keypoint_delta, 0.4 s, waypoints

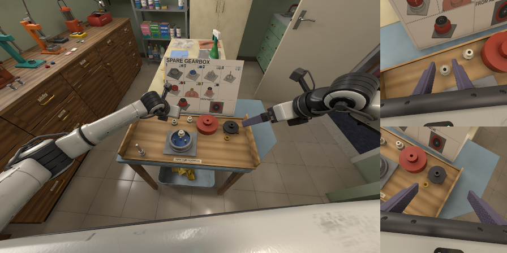R 281 384 333, -15 87 48, 96 0 29, 128. L -87 495 458, 14 83 55, 97 1 -26, 42. Base. Head -5 52. Camera 573, 0 79 61, 100 0 0

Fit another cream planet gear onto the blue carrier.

R500500500 L498532499502498501502499501
